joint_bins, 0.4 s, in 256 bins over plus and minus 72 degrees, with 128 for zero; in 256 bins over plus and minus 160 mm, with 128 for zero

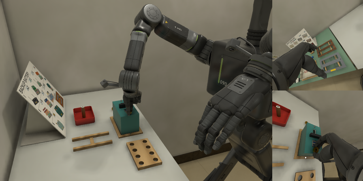R joints 123 17 -146 97 119 -85 172, 414 -241 124, 0 -1 -100, -49 -87 1, 21, tips 15 28 125, 24 64 126, 7 63 126, -10 43 56, -22 42 51. L joints 89 62 -50 118 77 -102 48, 419 283 339, 0 0 -100, -100 0 0, 96, tips 15 12 123, 21 -106 124, 4 -106 125, -13 -107 122, -28 -104 102. Torso joints 353. Base. Camera 751 561 627, -38 -82 -42, -91 42 0

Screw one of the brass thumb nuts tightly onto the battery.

120 150 152 155 75 117 102 91 128 124 128 128 134 127 128 136 127 128 127 133 128 127 131 128 128 128 128 128 128 128 255 128 128 128 128 128 128 128 128 128 128 128 128 128 128 128 128 128 128 128
